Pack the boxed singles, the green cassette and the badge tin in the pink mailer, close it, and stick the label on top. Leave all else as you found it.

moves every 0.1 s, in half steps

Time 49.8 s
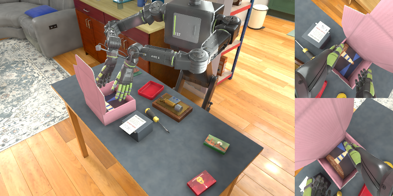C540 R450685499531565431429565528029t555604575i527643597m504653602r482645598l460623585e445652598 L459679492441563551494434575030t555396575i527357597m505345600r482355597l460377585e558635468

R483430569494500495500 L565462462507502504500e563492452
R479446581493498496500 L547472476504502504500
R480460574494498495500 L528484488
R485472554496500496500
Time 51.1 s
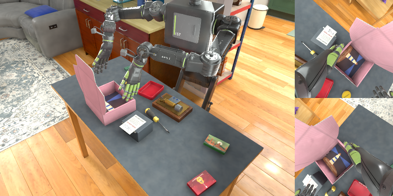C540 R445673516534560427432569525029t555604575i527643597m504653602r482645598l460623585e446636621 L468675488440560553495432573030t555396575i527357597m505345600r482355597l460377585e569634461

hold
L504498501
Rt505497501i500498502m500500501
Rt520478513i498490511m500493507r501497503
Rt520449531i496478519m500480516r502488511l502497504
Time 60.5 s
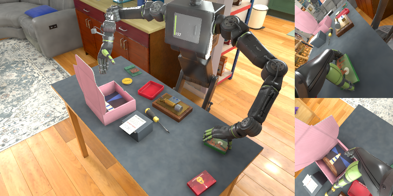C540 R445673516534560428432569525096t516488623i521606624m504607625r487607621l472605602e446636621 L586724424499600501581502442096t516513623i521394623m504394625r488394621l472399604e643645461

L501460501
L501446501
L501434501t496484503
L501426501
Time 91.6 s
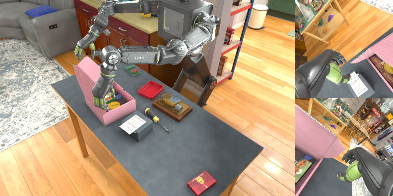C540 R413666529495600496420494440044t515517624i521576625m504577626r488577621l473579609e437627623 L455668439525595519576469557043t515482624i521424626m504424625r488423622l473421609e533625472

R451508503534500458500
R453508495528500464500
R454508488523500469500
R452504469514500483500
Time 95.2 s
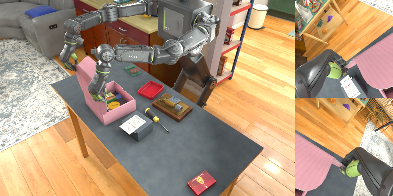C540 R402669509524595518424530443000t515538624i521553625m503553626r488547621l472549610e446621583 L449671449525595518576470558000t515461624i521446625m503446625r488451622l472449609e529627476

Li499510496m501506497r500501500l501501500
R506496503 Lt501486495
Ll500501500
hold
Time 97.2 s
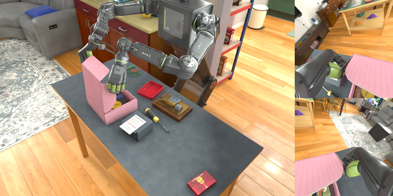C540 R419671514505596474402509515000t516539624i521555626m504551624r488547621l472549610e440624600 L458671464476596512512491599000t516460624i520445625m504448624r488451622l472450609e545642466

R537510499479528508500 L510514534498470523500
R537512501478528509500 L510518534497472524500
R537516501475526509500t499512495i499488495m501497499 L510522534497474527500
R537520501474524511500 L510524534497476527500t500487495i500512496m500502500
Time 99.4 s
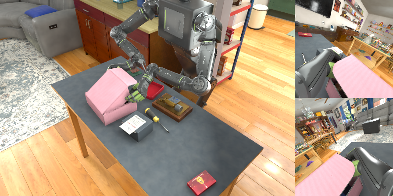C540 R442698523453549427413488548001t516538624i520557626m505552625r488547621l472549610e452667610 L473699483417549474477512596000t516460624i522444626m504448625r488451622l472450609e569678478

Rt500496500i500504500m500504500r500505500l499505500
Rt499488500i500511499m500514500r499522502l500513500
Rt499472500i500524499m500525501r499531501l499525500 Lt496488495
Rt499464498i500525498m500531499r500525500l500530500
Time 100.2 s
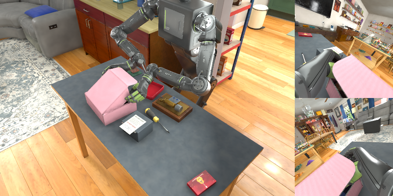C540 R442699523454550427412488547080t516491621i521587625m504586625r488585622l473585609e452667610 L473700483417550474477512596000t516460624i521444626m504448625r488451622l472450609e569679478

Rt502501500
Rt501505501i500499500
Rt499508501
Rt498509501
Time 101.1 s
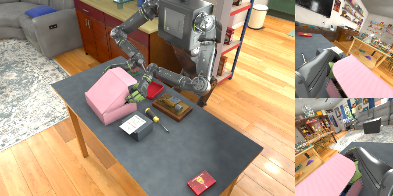C540 R442699522454550427412488547066t515505622i521586625m504586626r488586621l473588609e452667610 L473700483417550474477512596000t516460624i521444626m504448625r488451622l472450609e569679478

hold
Rt500502501e506508503 Lt495488495i499513495
R509494508t500502501e513518509
R522490518e518524516
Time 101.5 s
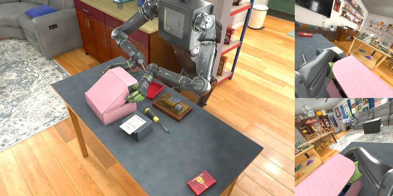C540 R444698523454551427412488547063t515508623i521586625m504586626r488586621l473588609e453669611 L473700483417550474477512596000t515461624i522445626m504448625r488451622l472450609e569678479

R535488527e523532522
R541486535e528538529 L497502506
R525484550t500499501e526532549
R491482565t500500501e511512573
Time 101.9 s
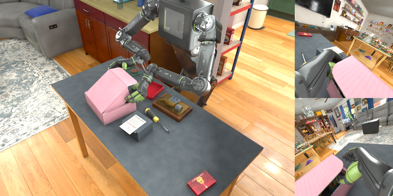C540 R450696530454551427413488547063t515508623i521586625m504586626r488586621l473588609e458676619 L473700483417550474477512597000t515461624i522445626m504448625r488451622l472450609e569679479

R467480573501498501500e492482585
R459474574506496500500e478458586
R462462552517486494500e467438571
R472446518531472488500e459426544
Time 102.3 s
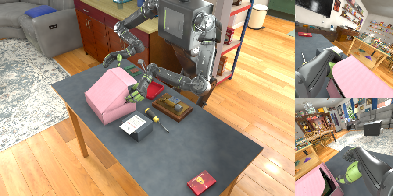C540 R441689545461559429409487539063t515508624i521586625m504586626r488586621l473588609e454668636 L473700483417550474477512596000t515461624i522445626m504448625r488451622l472450609e569679479

R486438492539464487500e458426519
R496438477542462490500e462434494
R503444467542460493500e464438474
R507450463544460494500
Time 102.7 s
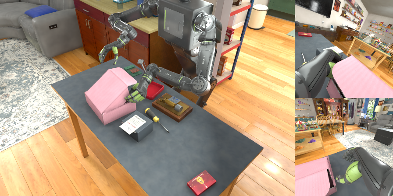C540 R441679541483579441402486511063t515508624i521585625m504586626r488586621l473588609e446654636 L473700483417550474477512596000t515461624i522445626m504448625r488451622l472450609e569679479

R514456456542460496500
R521462448541458497500
R526472440541458497500
R531484434539458496500
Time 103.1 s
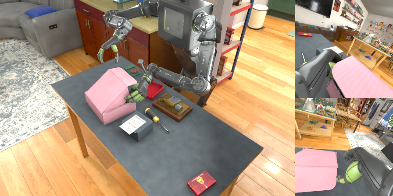C540 R446671529501595470404492472063t515508624i521585625m504586626r488586621l473588609e440644622 L473700483417550474477512596000t515461624i522445626m504448625r488451622l472450609e569679479

R534494428541458494500
R537502425542458496500e504466392
R538514429539464496500e513472398
R537524436534468496500e521484407
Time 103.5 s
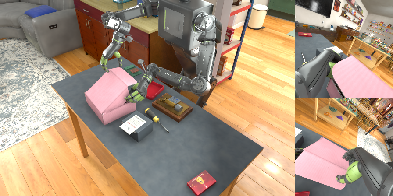C540 R455673514510599502417509446063t515508624i521585625m504586626r488586621l473588609e441638600 L473700483417550474477512597000t515461624i522445626m504448625r488451622l472450609e569679479

R528528461523480496500e519498438
R519528491510492498500e509508478
R512520508 Li498513494m500501499
hold
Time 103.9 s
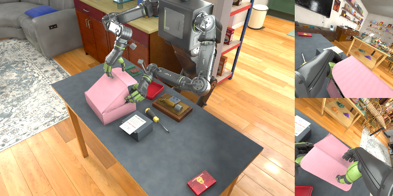C540 R459679511511599510421515441063t515508624i521585625m504586626r488586621l473588609e444638592 L473700483417550474477512597000t515461624i521446625m504448625r488452622l472450609e569679479

hold
hold
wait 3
R499500501
R497500500
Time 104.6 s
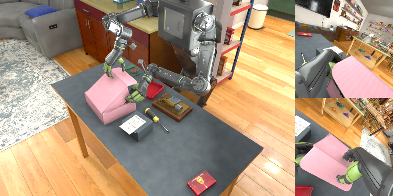C540 R458679511511599510420515441063t515508624i521585625m504586626r488586621l473588609e444638592 L472700483417550474477513597000t515461624i521446625m504448625r488452622l472450609e569678479

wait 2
Lt497488496m500501500
Lt498494498i500506498
Lt500501500i500499500m500499500e503506506
Lt500502500i500498500m500497500r500497500l500497500
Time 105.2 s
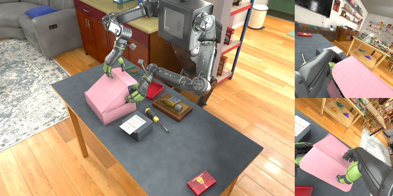C540 R458679511511599510420515441063t515508624i521585625m504586626r488586621l473588609e444638592 L473700483417550474477513597000t515462624i521445625m504448625r488451622l472450609e569679479

Lt499504500i500496500m500495500r500496500l500495500
Lt499512500i500489500m500488500r499479501l500484500
L500498500500500500500t500525500i500479500m500484500r500470501l499478500
Lt500525499m500487500r501480499l500482500
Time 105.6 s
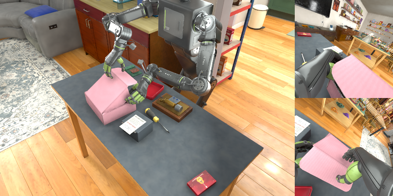C540 R458679511511599510420515441063t515508624i521585625m504586626r488586621l473588609e444638592 L472700484417550475478512597025t515475624i521432625m504436625r487432623l472434610e569679479

L501496501t500520498i500491500m500488500r501490499l500489500
Lt500511498r500498499l501493500
hold
Lt501500500
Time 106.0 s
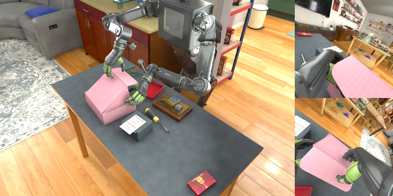C540 R458679511511599510420515441063t515508624i521585625m504586626r488586621l473588609e444638592 L472700483417550475478512597056t515494622i521423625m504424625r488423621l472422610e569679479

Lt501497501
Lt500495501
Lt500494501
Lt500494501
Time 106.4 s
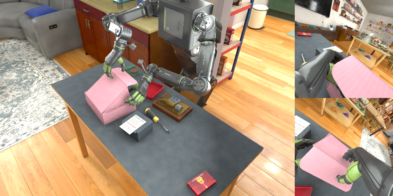C540 R458679511511599510420515441063t515508624i521585625m504586626r488586621l473588609e444638592 L472700483417550475478512597051t515490623i521423625m504424625r488423621l472421610e569679479

Lt500494501
Lt500495500m500499500
hold
Lt499498500e502506504
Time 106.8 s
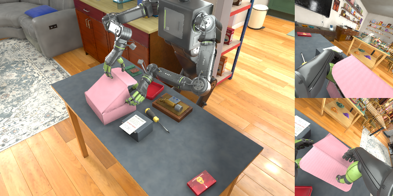C540 R458679511511599510420515441063t515508624i521585625m504586626r488586621l473588609e444638592 L472700483417550475478512597045t516483624i521423625m504423625r488423621l472421610e569679479

hold
L510496510e512514514
L522492518t500501500e523522522
L536488526e530522520
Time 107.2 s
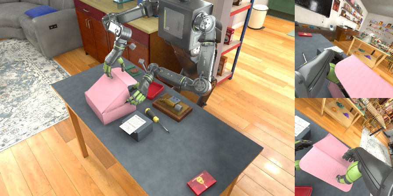C540 R458679511511599510420515441063t515508624i521585625m504586626r488586621l473588609e444638592 L474700485417550475478512597044t515483624i521423625m504423625r488423621l472421610e572682482

L548484531e538524521
L554484509e550512508
L559482475
L545478443501502499500
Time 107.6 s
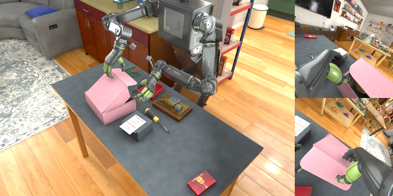C540 R458679511511599510420515441063t515508624i521585625m504586626r488586621l473588609e444638592 L486696486417550474478513597045t515484624i521423625m504423625r488423621l472421610e583684483

L523478428504504493500
L484478426507508487500e508454453
L445478430509512484500e472458457
L420482436512514478500e442462465
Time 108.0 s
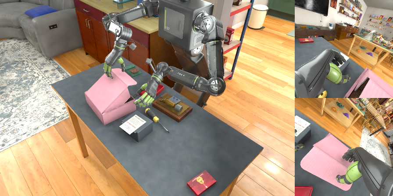C540 R458679511511599510420515441063t515508624i521585625m504586626r488586621l473588609e444639592 L483693470421558482484510598045t515484624i521423625m504423625r488423621l472421610e586675473

L412486445513516474500e430464473
L406488451514518470500e416462479
L404494460514520467500e405460488
L400498470514520464500e392456498
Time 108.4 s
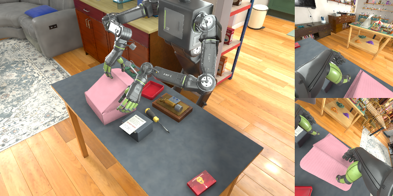C540 R458679511511599510420515441063t515508624i521585625m504586626r488586621l473588609e444639592 L463692459434575498499501600045t515484624i521423625m504423625r488423621l472421610e569667469

L396506480513522463500e380452512
L399512491511520464500
L404516501510518468500
L415522509506516473500
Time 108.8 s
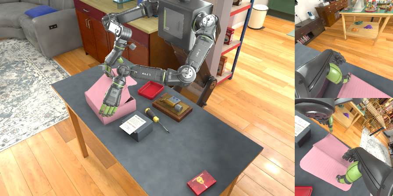C540 R458679511511599510420515441063t515508624i521585625m504586626r488586621l473588609e444638592 L442695456456589514512491599045t515484624i521423625m504423625r488423621l472421610e544657474

L430526511503512479500e402452556
L444530511502508483500
L461538510501506487500
L485552510
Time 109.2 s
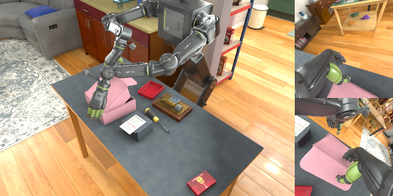C540 R458679511511599510420515441063t515508624i521585625m504586626r488586621l473588609e444638592 L429702458470593519518486597045t515484624i521423625m504423625r488423621l472421610e525649486

L505554510
L517544511
L516526509
L512510505
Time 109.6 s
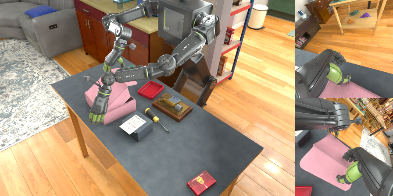C540 R458679511511599510420515441063t515508624i521585625m504586626r488586621l473588609e444638592 L430711459470593519518486597044t517482624i521423625m504423625r488423621l472421610e525653488

Lt498501500
Lt497502500
Lt496502500
R503500503499500501500 Lt495503500
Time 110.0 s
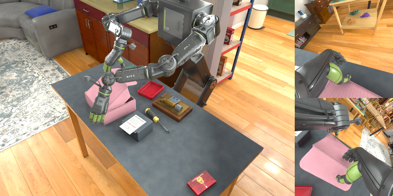C540 R458679511511599509420514441063t515508624i521585625m504586626r488586621l473588609e444638592 L430712459470593519518486597043t518481624i521423625m504423625r488423621l472421610e526653488

R506502508495500506500
R508506512491502513500 Lt495503500
R509510517484502520500 Lt494503500
R510512515480502525500 Lt494504500
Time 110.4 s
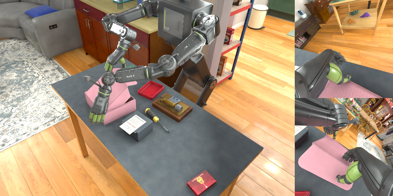C540 R458681513500600500419500441063t515508624i521585625m504586626r488586621l473588609e443640595 L430712459470593519518486597044t516482624i521423625m504423625r488423621l472421610e526653488

R507516510480500528500 L506502503
R503518503480500528500
R499522499480500528500 Lt495503500
R494524495483500525500e504516504
